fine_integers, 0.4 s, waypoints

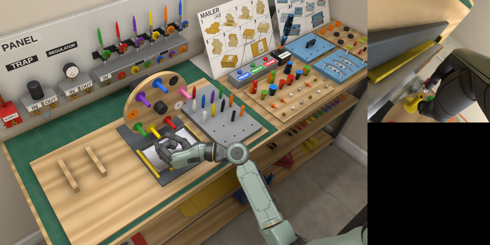R 299 -607 893, 33 -94 -3, 91 33 -25, 14, tips 20 33 149, 21 80 150, 8 52 89, -13 48 79. Base. Camera 517 27 1732, -28 -61 -74, -92 39 3
29864,-60655,89284,8169,15241,-11279,1432,1956,3283,14854,2051,8031,15027,821,5217,8919,-1330,4835,7917,0,0,0

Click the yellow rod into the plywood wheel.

29888,-60771,89029,8170,15237,-11280,398,1966,3945,14856,2161,7087,15039,740,5249,8879,-1333,4888,7863,-4,-1,3
